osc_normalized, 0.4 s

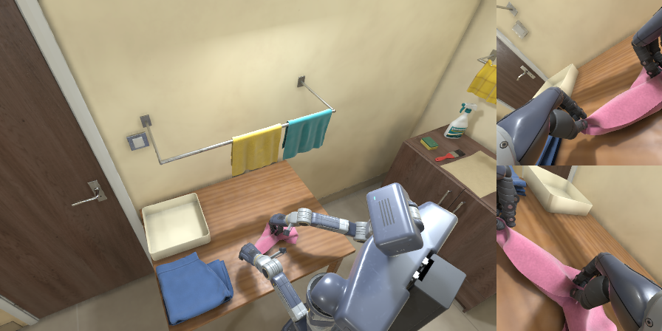R 503 -49 825, 4 13 -99, 98 17 6, 5, tips 16 31 124, 21 50 125, 3 52 126, -13 49 122, -28 49 110. L 493 140 852, 31 -7 -95, -95 5 -31, 1, tips 16 -37 125, 22 -53 126, 4 -53 125, -12 -47 122, -28 -49 109. Base. Camera 9 609 2159, 50 -48 -72, -69 -72 0

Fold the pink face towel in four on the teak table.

[-0.029, -0.034, 0.188, 0.017, -0.096, 0.001, 1.00, 0.000, 0.000, 0.000, 0.000, 0.000, 0.000, 0.000, 0.000, 0.000, 0.000, 0.000, 0.000, 0.000, 0.000, 0.000, 0.000, 0.000, 0.000, 0.000, 0.000, 0.000, 1.00, 0.000, 0.000, 0.000, 0.000, 0.000, 0.000, 0.000, 0.000, 0.000, 0.000, 0.000, 0.000, 0.000, 0.000, 0.000, 0.000, 0.000, 0.000]
